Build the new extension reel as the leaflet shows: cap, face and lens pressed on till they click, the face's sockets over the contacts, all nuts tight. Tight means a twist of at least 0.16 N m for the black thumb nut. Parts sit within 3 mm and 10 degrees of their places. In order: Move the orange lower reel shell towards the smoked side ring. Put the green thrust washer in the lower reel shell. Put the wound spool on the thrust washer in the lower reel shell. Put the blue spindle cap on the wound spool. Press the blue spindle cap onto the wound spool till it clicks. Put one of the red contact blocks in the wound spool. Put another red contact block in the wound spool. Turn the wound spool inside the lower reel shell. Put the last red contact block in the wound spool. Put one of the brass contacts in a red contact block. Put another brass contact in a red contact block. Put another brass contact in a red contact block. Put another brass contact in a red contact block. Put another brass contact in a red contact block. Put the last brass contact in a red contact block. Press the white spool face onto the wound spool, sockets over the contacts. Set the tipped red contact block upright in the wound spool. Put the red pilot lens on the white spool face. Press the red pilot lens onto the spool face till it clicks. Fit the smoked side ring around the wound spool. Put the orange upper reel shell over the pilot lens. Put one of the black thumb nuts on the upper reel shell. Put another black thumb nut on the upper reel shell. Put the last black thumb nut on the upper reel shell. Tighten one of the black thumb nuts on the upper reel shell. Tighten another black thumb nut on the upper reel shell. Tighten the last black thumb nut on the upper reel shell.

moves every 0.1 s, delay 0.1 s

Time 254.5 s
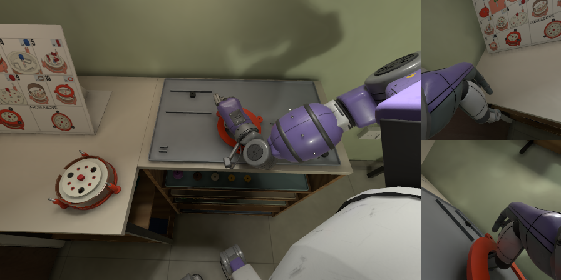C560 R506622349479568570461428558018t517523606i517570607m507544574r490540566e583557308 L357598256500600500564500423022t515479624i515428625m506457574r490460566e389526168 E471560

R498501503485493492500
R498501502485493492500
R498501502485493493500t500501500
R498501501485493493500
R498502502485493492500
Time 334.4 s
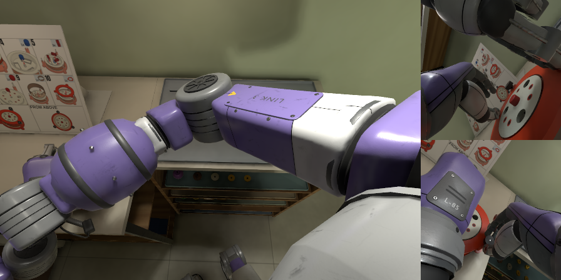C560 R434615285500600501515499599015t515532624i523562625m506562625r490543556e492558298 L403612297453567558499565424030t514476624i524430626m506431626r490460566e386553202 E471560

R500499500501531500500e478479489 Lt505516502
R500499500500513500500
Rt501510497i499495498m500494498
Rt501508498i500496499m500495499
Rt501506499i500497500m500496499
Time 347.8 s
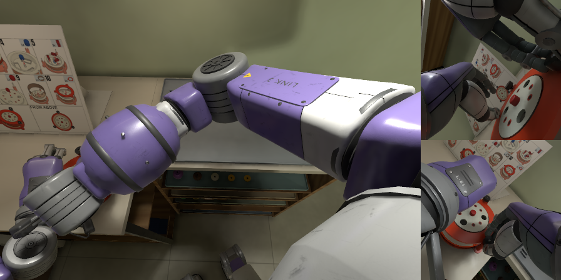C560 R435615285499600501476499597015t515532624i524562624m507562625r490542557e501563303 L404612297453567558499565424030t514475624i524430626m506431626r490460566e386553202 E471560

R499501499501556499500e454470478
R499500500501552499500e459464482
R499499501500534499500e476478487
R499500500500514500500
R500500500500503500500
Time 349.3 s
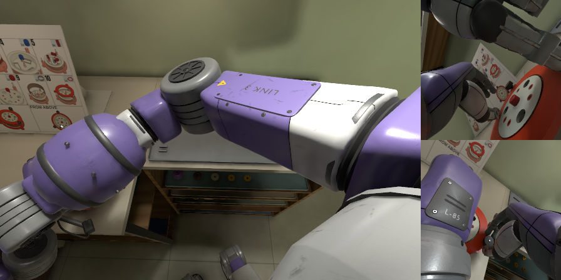C560 R435614285500600501487499599024t515528624i524566625m506567625r490542557e500558305 L404612297453567558499565424030t514475624i524430626m506431626r490460566e386553202 E471560

R501501501500444500500t500499500i500501501r500498506
R501501501499444501500t500499500r500498506
R500501501499443500500r500499505
R500500501499444500500e530469524
R500501501499444500500
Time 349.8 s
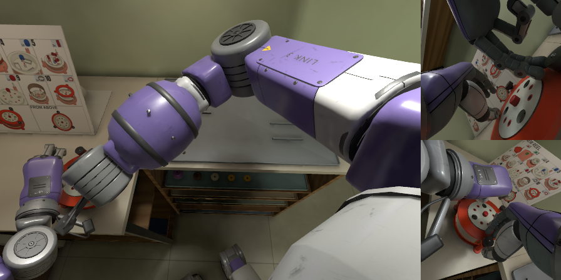C560 R435615285499600502410499544027t515526624i524568626m506568625r490540565e517547320 L403612297453567558499565424030t514476624i524430626m506431626r490460566e386553202 E471560

R500502502498447500500e505455513
R499501503498466501500 Lt505516501
hold
hold
hold
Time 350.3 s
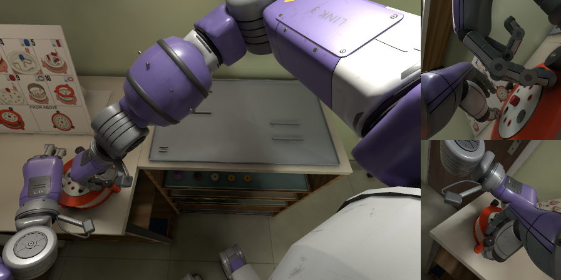C560 R435615285498600500401498485027t515526624i524568626m506568625r490540566e519535324 L404612297453567558499565424030t514475624i524430626m506431626r490460566e386553202 E471560

Rt500502500i500496500m500497500
Rt500504500i500494500m500495500
Ri500494500m500495500
Rt500504500m500496500
Rt501500500m500499500
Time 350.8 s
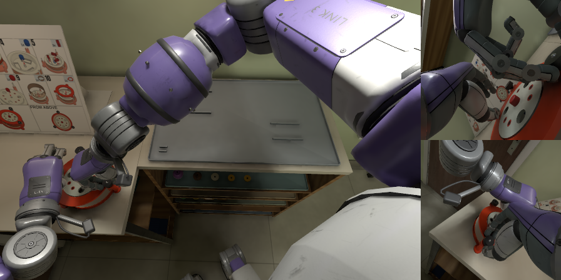C560 R435615285498600500401498486019t515529624i524562626m506564626r490540566e519535324 L404612297453567558499565424030t514476624i524430626m506431626r490460566e386553202 E471560

Rt501504499i499497499m500497499
Rt501509498i499494498m500495498r500500497
Rt501512496i499493497m499493497
R500500500500503499500r500500497
R500501499500521499500t501512496i499493498m500493497r500500497
R499500499500541500500t501511497e502538492
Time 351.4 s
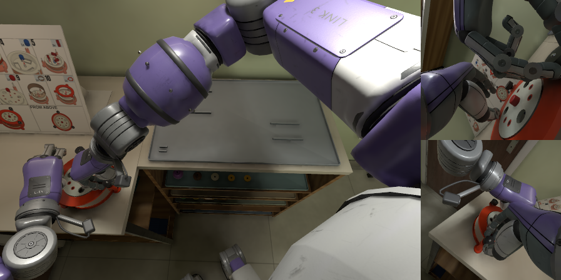C560 R435615285499600500400499496014t515532623i524560625m506562625r490540562e519538323 L404612297453567558499565424030t514476624i524430626m506431626r490460566e386553202 E471560

R499500500500553500500r500501497
R499500500501556500500i498493498r500501497e478536480
R499500500501556500500
R499500500501556500500t503512497r500501498e465529470
R499500500501556500500
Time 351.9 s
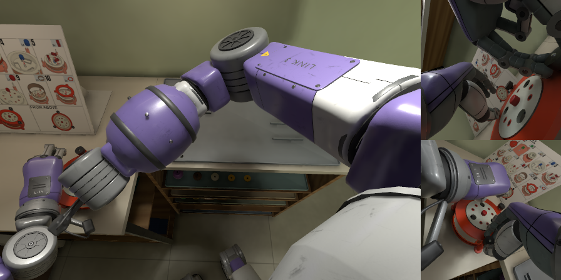C560 R435615285499600500439499579014t514532624i524560625m507562625r490541558e509557313 L404612297453567558499565424030t514476624i524430626m506431626r490460566e386553202 E471560

R499500500501556500500e464524462
R499500499501555499500r500501499e464514463
R499500499501555499500e457486472
R499500500501556499500e455466478 Lt505515501
R499499501501552499500t503510497m499494498e462466481
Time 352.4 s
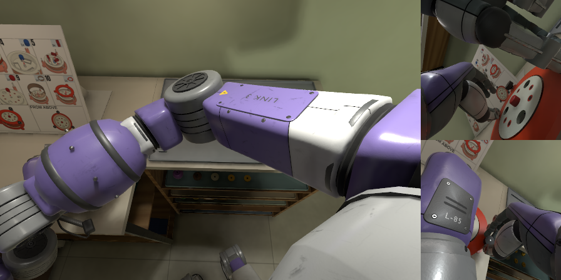C560 R435615285500600501530499595014t514532624i524560625m507562625r490543556e490557298 L404612297453567558499565424030t514476624i524430626m506431626r490460566e386553202 E471560

R499499501501535499500
Ri498494498e491493494
R500500500500503500500m500495498
Rt502510497i499494498
hold
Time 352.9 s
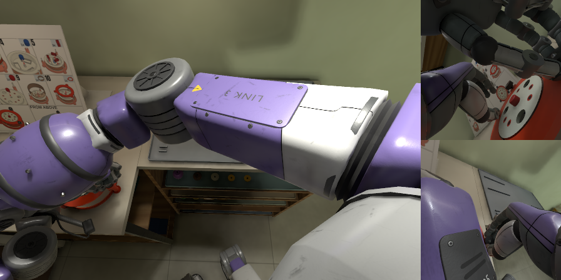C560 R435615285501600502558498581014t515532624i524560625m506562625r490543556e484552294 L404612297453567558499565424030t514476624i524430626m506431626r490460566e386553202 E471560

Rt501508498i499495499m500496499
R499499501500505500500t500503500i499498500m500499500
R499499501500507500500t500499500i499500500m500501500e497497497
R500499500499487500500t500499500i500501500e506501507
R500499500499461500500t501498499i500502499m500502499e519509518
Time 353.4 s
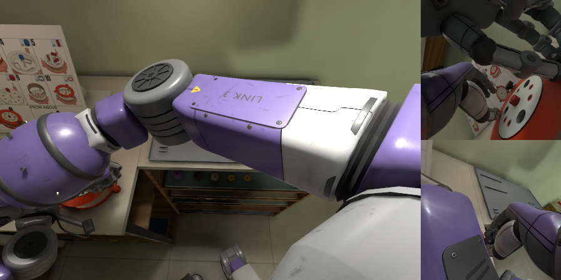C560 R435615285501600501557498582018t515530624i524562626m506564626r490543556e485552294 L404613297453567558499565424030t514476624i524430626m506431626r490460566e386553202 E471560

R501500500500447500500t501498500i500503500e530518524 Lt505514502
R500500500500445500500t500496500i500504500m500504500e536521524
R500500500500445500500e540514527
R500500501500444500500t500498500i500504500r500499503
R501501501500444501500r500499505
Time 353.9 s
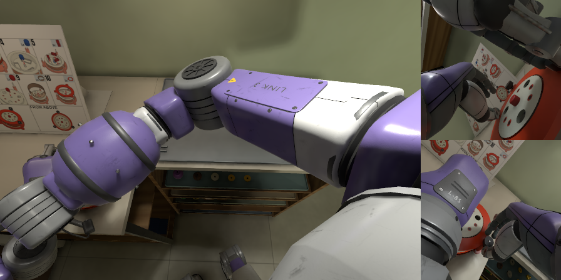C560 R435614285500600502466498594026t515526624i524566626m506568625r490542557e502557308 L404612297453567558499565424030t514476624i524430626m506431626r490460566e386553202 E471560

R500501501499443501500r500499505e537473535
R500501501499444500500r500499505
R500500501499443500500r500499505e532467526
R501502501499444500500
R500502502498447500500e511459514
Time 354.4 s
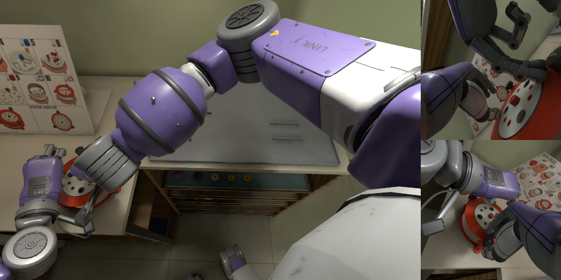C560 R435615285499600502402499522027t515526624i524568626m506568625r490540565e518543322 L404612297453567558499565424030t514475624i524430626m506431626r490460566e386553202 E471560

R499501502498467500500
R498499502499487501500
R499500501499498500500
hold
hold
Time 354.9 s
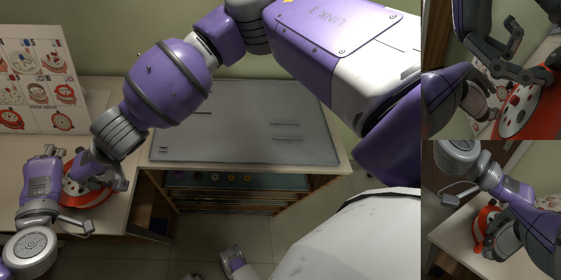C560 R435615285498600500400498492027t515526624i524568626m506568625r490540566e518535323 L404612297453567558499565424030t514475624i524430626m506431626r490460566e386553202 E471560

Rt500502500i500496500m501497500
Rt500504501i500494500m501495500 Lt505515502
Ri500494500m500495500
Rt500504500m500496500
Rt500503499i500497499m500499499
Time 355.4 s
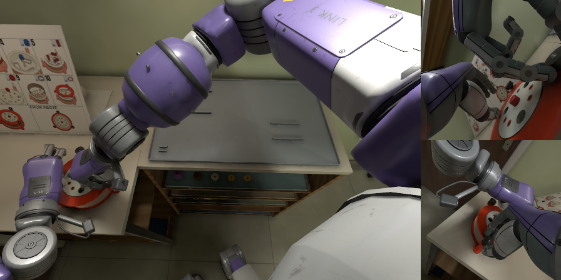C560 R435615285498600500400498492018t515530625i524562626m506562625r490540566e518535323 L404612297453567558499565424030t514475624i524430626m506431626r490460566e386553202 E471560

Rt500507498i499496499m500497499r500500498 Lt505516501
R500501500500503500500t501509497i499495498m500496498r500500497
R500501500500520500500r500500497
R500501500500538499500t501509498i499494499m500496499r500500497e499533492
R500501500500549500500t501510498i499494499r500500497
R499501500501552500500t502511497i499492498m499494498e478532481
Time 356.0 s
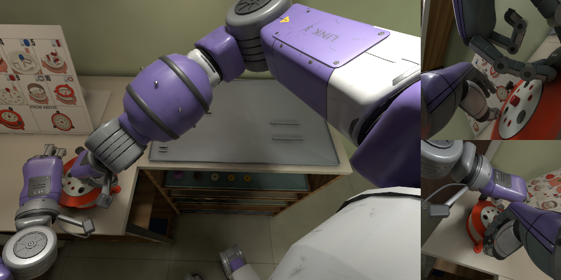C560 R435615285499600500406499534015t515531624i524562626m507562625r490541561e517546321 L404612297453567558499565424030t514476624i524430626m506431626r490460566e386553202 E471560

R499501500501553500500t502512497r500501497
R499501500501552500500t502510497i499494498m500495498e466526473 Lt505516501
R499501500501552500500t502509498m500497499r500501497
R498500500501552499500t502507498i499496498m500498499r500501498
R499500500501551499500t502507498i499496499
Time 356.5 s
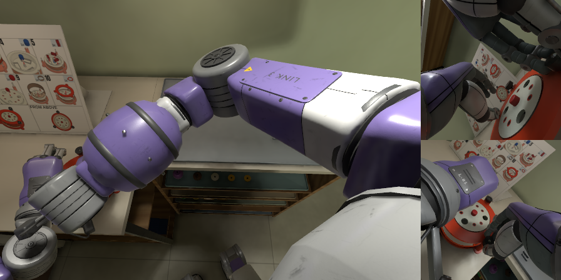C560 R435615285499600501469499595015t514531624i524561625m506561625r490542557e503560307 L404612297453567558499565424030t514476624i524430626m506431626r490460566e386553202 E471560

R499501500500552499500t502507498i499497499e465502469
R499501500501552499500t503509498i499495499m500497499e460475478
R499500501501548499500t503511497i499493498m500495498r500501500e462466483
R499500501501532500500t503513496e476478488
R499500501500514500500
